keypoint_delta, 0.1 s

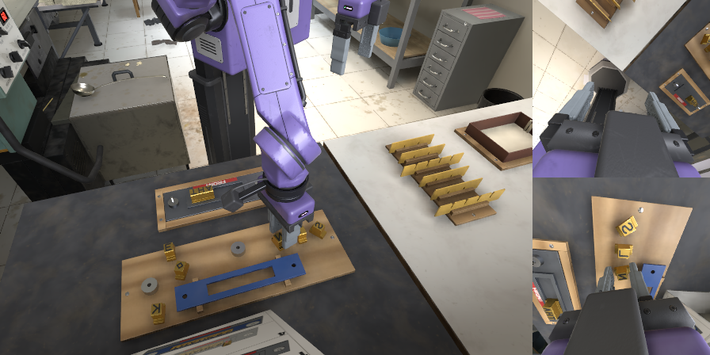R 26 487 337, 0 100 0, 54 0 -84, 30. L 174 295 635, 0 100 0, -68 0 -73, 94. Base. Camera 526, -1 71 70, 100 1 0

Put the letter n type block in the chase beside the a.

R500507500500499500499499500 B500500500
